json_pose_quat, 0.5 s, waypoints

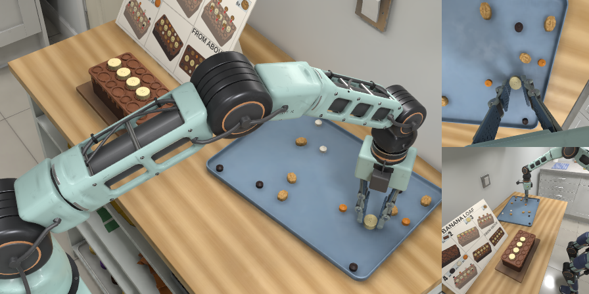R 655 -152 32, 0 -1 -100, 52 -85 1, 26. Base. Camera -61 -625 1066, 41 56 -72, 81 -59 0
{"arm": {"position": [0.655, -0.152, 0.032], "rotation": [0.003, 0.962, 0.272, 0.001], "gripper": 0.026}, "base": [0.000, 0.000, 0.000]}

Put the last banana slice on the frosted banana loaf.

{"arm": {"position": [0.650, -0.141, 0.066], "gripper": 0.024}}
